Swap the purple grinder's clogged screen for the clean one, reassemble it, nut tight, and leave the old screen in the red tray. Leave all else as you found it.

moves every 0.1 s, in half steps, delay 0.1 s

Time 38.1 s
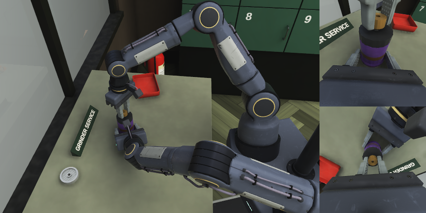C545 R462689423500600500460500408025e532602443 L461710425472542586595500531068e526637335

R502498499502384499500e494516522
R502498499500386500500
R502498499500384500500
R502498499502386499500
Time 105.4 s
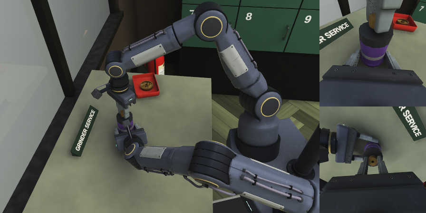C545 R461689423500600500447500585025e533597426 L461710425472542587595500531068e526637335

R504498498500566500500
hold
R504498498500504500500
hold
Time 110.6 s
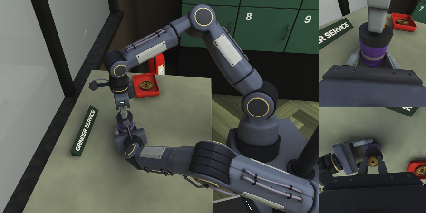C545 R461689423500600500480500598025e530612456 L461710424472542587595500530068e526637335

R502498499501606502500
R502498499501608502500
R502498499500608500500
R502498499500610500500
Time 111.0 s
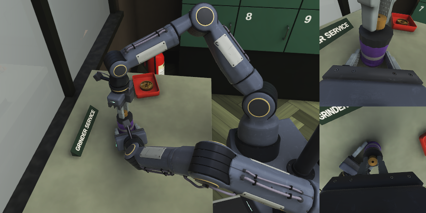C545 R461689423500600500553500585025e531609453 L461710424472542587595500531068e526637335

R501498497501610502500
R501498497500608500500e499492487
R501498497500606500500
R501498497501606502500
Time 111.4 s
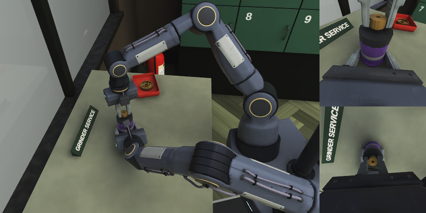C545 R462689423500600500598500522025e531606450 L461710424472542587595500531068e526637335

R501498497501608502500
R501498497500608500500
R501498497500608500500
R501498497501610502500
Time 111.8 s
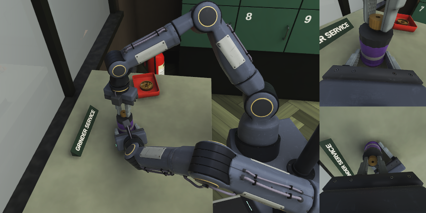C545 R462689423500600500585500448025e532603445 L461710424472542587595500531068e526637335

R501498497501610502500
R501498497500606500500
R499498498500608500500
R499498498500608500500e498496486
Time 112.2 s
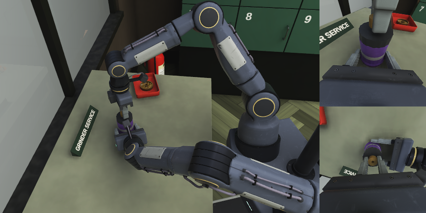C545 R462689423500600500523500403025e532601441 L461710424472542587595499531068e526637335

R500498500501606502500
R500498500501608502500
R500498500500608500500
R500498500500610500500
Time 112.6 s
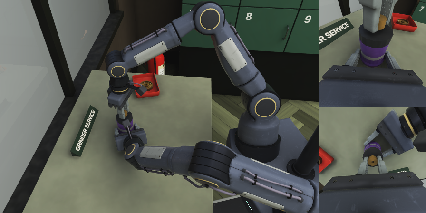C545 R462689423500600500448500414025e532600437 L461710424472542587595500531068e526637335

R500498500500608500500
R500498500501608502500
R503498501501608502500
R503498501500608500500
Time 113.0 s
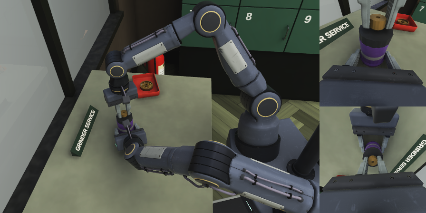C545 R461689423500600500403500475025e533598433 L461710424472542587595500531068e526637335

R503498501500610500500e497498484
R503498501500608500500
R503498501500608500500
R502498499502608499500
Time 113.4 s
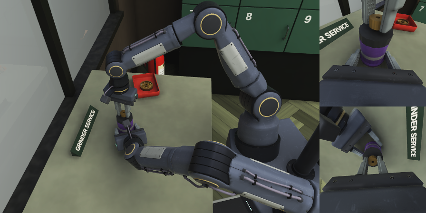C545 R461689423500600499414500551025e533597429 L461710425472542586595500531068e526637335

R502498499502608499500
R504498498500600500510
R504498498500564500500
R504498498
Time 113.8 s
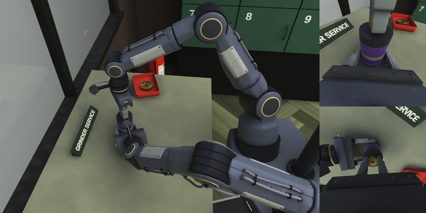C545 R461690423500600499471500596025e532597424 L461710425472542587595500531068e526637335

R504498498500504500500
hold
hold
R502498499502456499500
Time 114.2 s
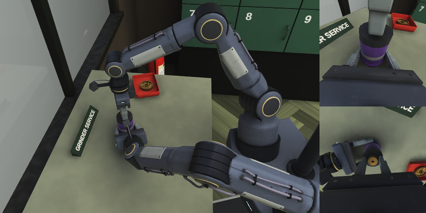C545 R461689423500600499475500597035e532596424 L461710425472542587595500531068e526637335

R502498499502412499500
R502498499500392500500
R502498499498392501500e499506531
R504498498500392500500
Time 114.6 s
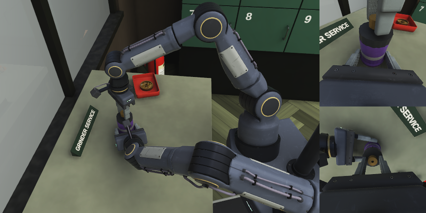C545 R461689423500600500425500566035e532597429 L461710425472542587595500531068e526637335

R504498498500394500500
R501498497500392500500
R502498499500392500500
R502498499500390500500
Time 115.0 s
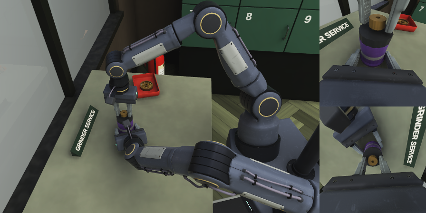C545 R461690423500600500400500495035e532598433 L461710425472542587595500531068e526637335

R502498499500392500500
R502498499500392500500
R504498498500390500500
R504498498500392500500e495512524
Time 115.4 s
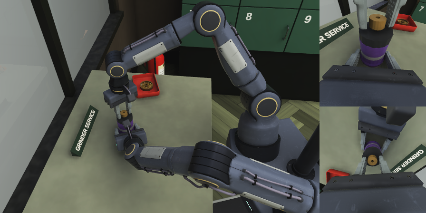C545 R461689423500600500433500426035e533599437 L461710425472542587595500531068e526637335

R501498497500392500500
R502500499500390500500
R502500499500392500500
R502498499502392499500
